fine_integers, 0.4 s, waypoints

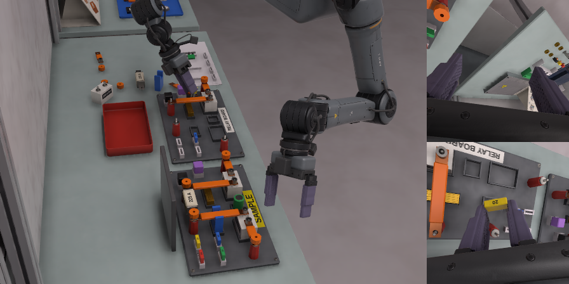R 283 -139 167, -34 39 -86, -3 90 42, 28. L 363 506 237, 31 42 -86, -26 90 34, 94. Base. Camera 970 1166 1098, -41 -68 -61, -87 49 5
28310,-13878,16672,1489,-27446,-6047,2770,36304,50558,23682,-2822,27033,5580,9400,0,0,0

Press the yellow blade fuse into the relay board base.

35582,-7602,11534,-1972,-24779,-3125,0,36315,50544,23695,-2814,27032,5555,9400,-2,12,-2
